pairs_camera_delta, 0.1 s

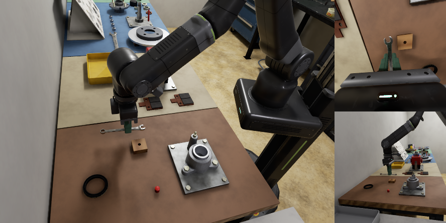R -125 50 697, -10 72 69, 24 69 -68, 11. Camera 580, 10 -72 -69

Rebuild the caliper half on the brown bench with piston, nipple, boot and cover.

position x=-47 y=-6 z=+16 rotation rx=+0.4 ry=-1.3 rz=-0.8 grip=-11
